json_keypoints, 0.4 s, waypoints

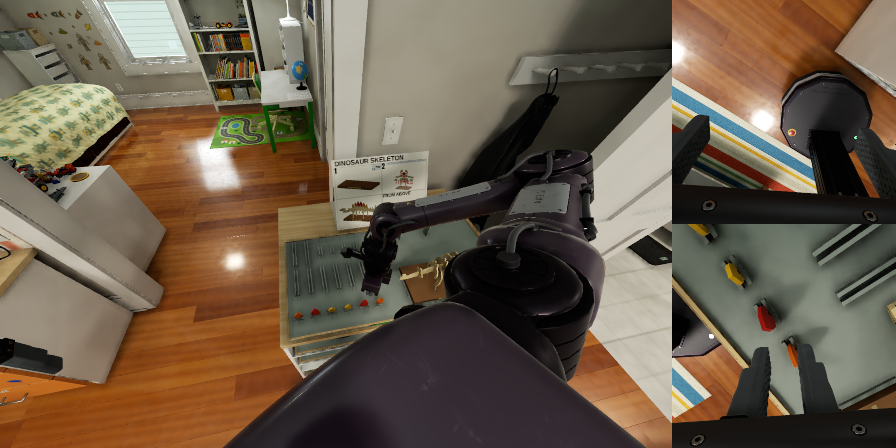R 288 -338 935, 0 0 -100, 52 -86 0, 20. L 420 276 1220, 0 0 -100, 0 -100 0, 110. Base. Head -40 48. Camera 115 -51 1587, 51 -43 -75, -64 -77 0
{"right": {"points": [288.0, -337.7, 1054.9, 277.1, -320.5, 935.0, 297.9, -354.9, 934.9]}, "left": {"points": [420.5, 275.8, 1339.9, 420.4, 210.9, 1219.9, 420.3, 340.9, 1220.0]}, "base": [0.0, 0.0, 0.000], "head": [-0.697, 0.839]}

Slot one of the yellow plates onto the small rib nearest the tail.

{"right": {"points": [309.5, -276.5, 1029.6, 292.8, -264.8, 909.6, 325.8, -287.9, 909.5]}, "left": {"points": [420.4, 276.3, 1339.8, 420.4, 211.3, 1219.7, 420.3, 341.3, 1219.8]}, "base": [-0.1, 0.0, 0.000], "head": [-0.696, 0.839]}
